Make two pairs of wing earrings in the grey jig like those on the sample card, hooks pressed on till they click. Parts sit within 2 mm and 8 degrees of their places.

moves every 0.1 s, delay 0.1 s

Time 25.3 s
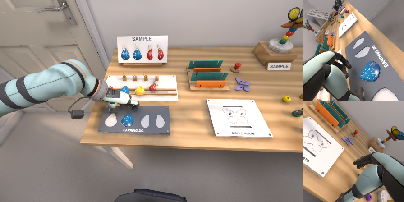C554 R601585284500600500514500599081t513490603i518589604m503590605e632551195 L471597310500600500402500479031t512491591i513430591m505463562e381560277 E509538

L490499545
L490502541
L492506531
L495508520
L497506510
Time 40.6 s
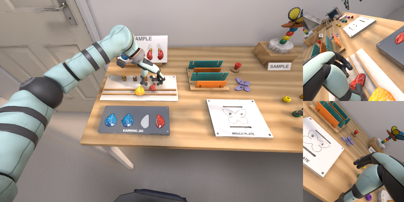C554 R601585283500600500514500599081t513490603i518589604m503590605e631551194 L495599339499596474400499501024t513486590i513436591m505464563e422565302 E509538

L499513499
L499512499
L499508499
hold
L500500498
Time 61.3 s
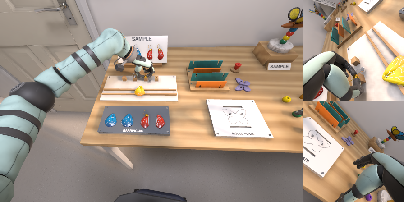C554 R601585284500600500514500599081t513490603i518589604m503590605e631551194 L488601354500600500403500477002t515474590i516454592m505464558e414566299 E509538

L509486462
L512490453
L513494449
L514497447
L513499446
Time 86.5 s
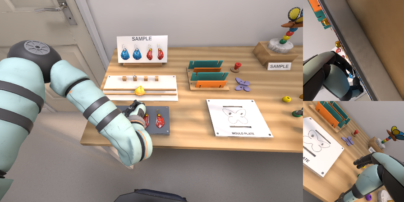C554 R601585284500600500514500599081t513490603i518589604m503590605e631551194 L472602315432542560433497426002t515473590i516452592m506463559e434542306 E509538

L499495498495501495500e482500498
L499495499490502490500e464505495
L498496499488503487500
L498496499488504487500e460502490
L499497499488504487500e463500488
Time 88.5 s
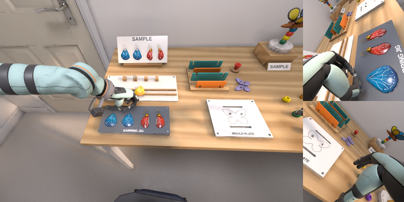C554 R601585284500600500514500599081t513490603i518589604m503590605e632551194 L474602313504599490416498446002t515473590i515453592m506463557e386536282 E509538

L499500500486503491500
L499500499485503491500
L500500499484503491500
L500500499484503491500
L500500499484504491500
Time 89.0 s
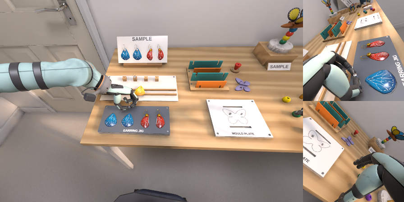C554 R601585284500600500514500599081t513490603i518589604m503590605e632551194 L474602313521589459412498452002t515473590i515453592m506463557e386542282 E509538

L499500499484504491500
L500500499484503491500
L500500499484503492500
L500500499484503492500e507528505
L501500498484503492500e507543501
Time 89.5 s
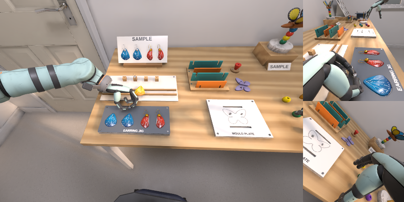C554 R601585284500600500514500599081t513490603i518589604m503590605e632551194 L475602312530568433409499458002t515473590i515453592m506463557e388554285 E509538

L500501499484503493500e510554498
L499501499484503493500e514558495
L500502499484503493500e521559493
L500503499485503494500e526555492
L499503499491502496500e520536494
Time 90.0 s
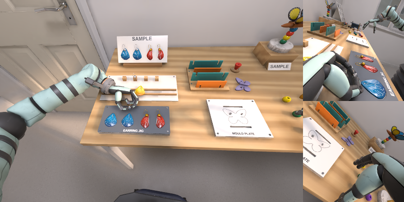C554 R601585284500600500514500599081t513490603i518589604m503590605e632551194 L475602312533543416407500463002t515473590i515453592m506463557e394578282 E509538

L499503499t500497499
Lm500500499
Lt500498499
L500499499500500500500
Lm500500501
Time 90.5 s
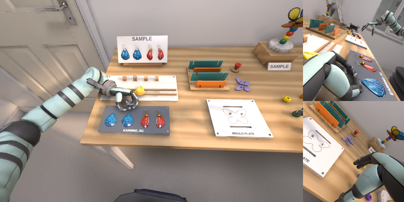C554 R601585284500600500514500599081t513490603i518589604m503590605e632551194 L475603312533537413407500464002t515473590i515453592m506463556e399587281 E509538

hold
hold
Lt499499500i500501500
Lt500499500i500501500m500500499
Lt500501500i500499500
Lt500502500i500498500
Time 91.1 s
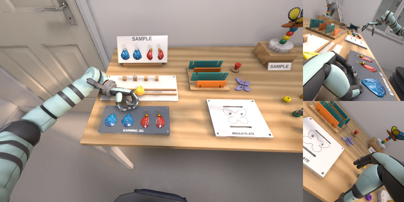C554 R601585284500600500514500599081t513490603i518589604m503590605e632551194 L475603312533537413407500464003t515473590i515452592m506463556e399587281 E509538

Lt500503500i500497500
Lt500504500i500497499
Lt499505500i499496499
Lt499505500
Li500499500
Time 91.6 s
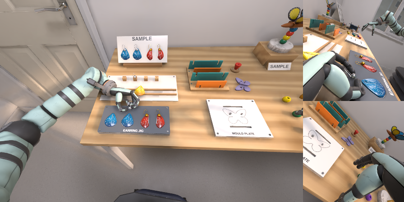C554 R601585284500600500514500599081t513490603i518589604m503590605e632551194 L475603312533537413407500464009t515478590i515448591m506463556e399587281 E509538

hold
L499498500t499500500i500498500m499500507e504503500
L498497501i500499500m499500506e505505500
L497496503t499497500i500501499m500500503e505503502
L497494506m500500498
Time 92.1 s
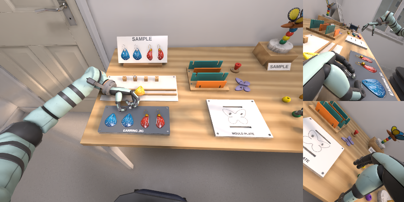C554 R601585284500600500514500599081t513490603i518589604m503590605e632551194 L474603312533537413407500464012t515479590i515446591m505464561e400588281 E509538

L497493509
L496492510t500498500i499498501m500500502e509501506
L496493507501501500500m500500502e510505504
L498495502503501501500e508504503
L500496499506502502500i500499500m500500502e505500503
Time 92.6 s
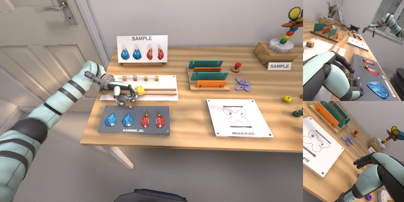C554 R601585283500600500514500599081t513490603i518589604m503590605e632551194 L473600317532538413406500465009t514476590i515446592m505464561e403588282 E509538

L500496498509504503500
L501496498511506504500
L501496498513506504500
L501496498515506504500
L501495498516507504500
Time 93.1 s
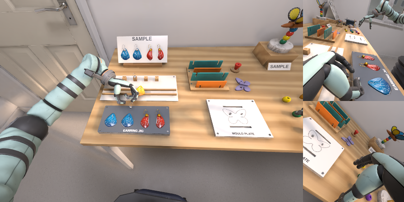C554 R601585284500600500514500599081t513490603i518589604m503590605e632551194 L473599317520559422403500475009t514476590i515445591m505464562e403586285 E509538

L501495497516507503500
L501496497516507503500
L501497497516507503500
L501497497517507502500
L501497496516507501500
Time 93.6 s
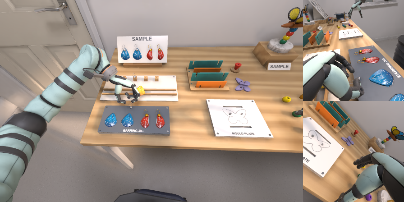C554 R601585284500600500514500599081t513490603i518589604m503590605e632551194 L473599316508580440401500487009t514476590i515445591m505464562e403584286 E509538

L501497496516507501500
L501497497515507501500
L501497497514506500500
L500498497513505500500
L500499497511505500500
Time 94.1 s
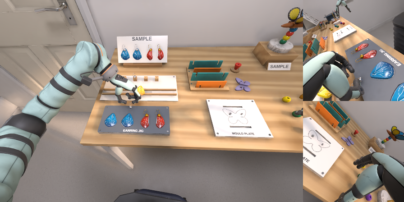C554 R601585284500600500514500599081t513490603i518589604m503590605e631551194 L474598316501594465400500499009t514476590i515445591m505464562e403584285 E509538

L500499498508504500500
hold
hold
hold
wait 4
Le496493502
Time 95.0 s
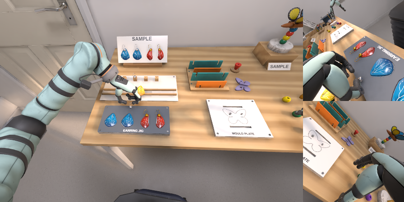C554 R601585284500600500514500599081t513490603i518589604m503590605e632551194 L474598316499597474400500504009t514476590i515445591m505464562e403585285 E509538

Le487479504
Le483468505
Le484464505
Le487463505
Le490463504
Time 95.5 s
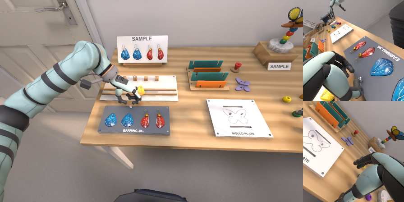C554 R601585284500600500514500599081t513490603i518589604m503590605e632551194 L474598315499597474400500504009t514476590i515445591m505464562e396572286 E509538

Le494466504
Le497479502
hold
hold
hold
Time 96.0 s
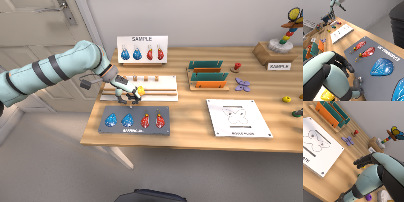C554 R601585284500600500514500599081t513490603i518589604m503590605e632551194 L474598316499597474400500504009t514476590i515445591m505464562e392558288 E509538

L500499499501505500500i500501500
L500499498503509499500t500497499i500503499m500500498
L500499498504512499500t500499500i500501500m500499500
L500500498504513499500t500497499i500503499m500500498
L500500498504514499500t500500501i500500501m500500501
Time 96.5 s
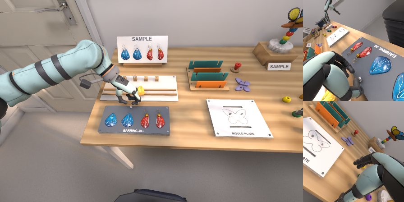C554 R601585284500600500514500599081t513490603i518589604m503590605e632551194 L474599316496598479402500518006t514474590i515447591m505464562e395560289 E509538

L500499498505516499500t500499500i500502500
L500499498505516499500t500501501i500499501
L501499498505516498500
L500500498504517498500i500499500
L500499498504517498500
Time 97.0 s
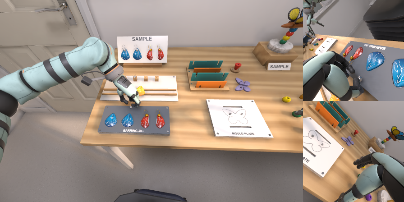C554 R601585284500600500514500599081t513490603i518589604m503590605e632551194 L475599315495599489412500547006t514474590i515447592m505464562e399561292 E509538

L500499498504516497500
L500499498504516497500
L499500498504515497500
L499500498503514497500
L499499499502512498500
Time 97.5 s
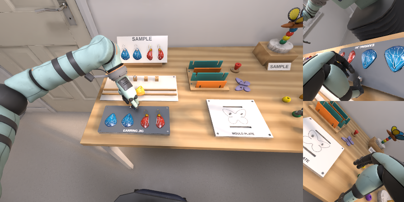C554 R601585284500600500514500599081t513490603i518589604m503590605e631551194 L475600315497600497428500569007t514474591i515447592m505464562e402562294 E509538

L500499499502510498500
hold
hold
L499498498500500500500
hold
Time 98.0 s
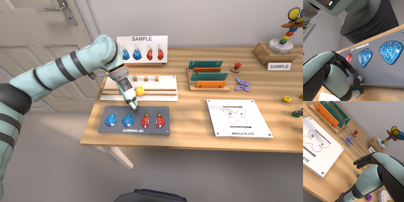C554 R601585284500600500514500599081t513490603i518589604m503590605e631551194 L475600315500600500439500579007t514474591i515447592m505464562e404563295 E509538

L499499499
L499502500
L499505500
L499506499
L499505499
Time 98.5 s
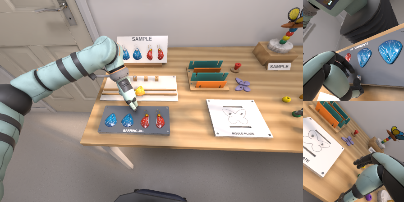C554 R601585284500600500514500599081t513490603i518589604m503590605e631551194 L475602315500600499439500579007t514474591i515447592m505464562e404564294 E509538

L499503500
L499501500
L499501499
hold
L499499500
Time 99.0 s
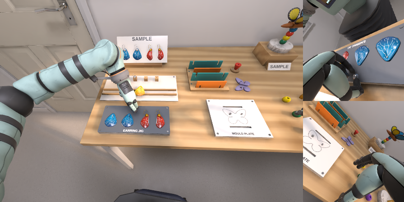C554 R601585284500600500514500599081t513490603i518589604m503590605e631551194 L475604315500600500439500579007t514474591i515447592m505464562e404565294 E509538

L499499500
hold
hold
L499496499500498500500t500502500i500498500
L499494499500494501500
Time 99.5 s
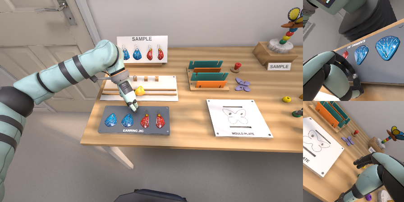C554 R601585284500600500514500599081t513490603i518589604m503590605e631551194 L475604315500600500438500579007t514474591i515447592m505464562e403565294 E509538

L499495499499489502500
L499496500497485502500
L499497500497483502500
L499498500497483502500
L499498499497483501500
